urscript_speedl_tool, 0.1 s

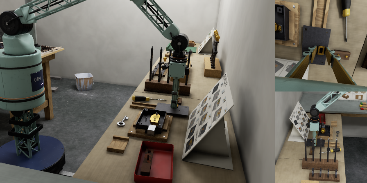R 231 556 1313, 1 100 0, 23 0 97, 42. Base. Camera 1362, 1 35 93, 100 -4 0

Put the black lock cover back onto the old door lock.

speedl(in_tool([0.000, 0.000, 0.000, 0.00, 0.00, 0.00]), a=5)
rq_move(252)
set_base([0.000, 0.000, 0.00])
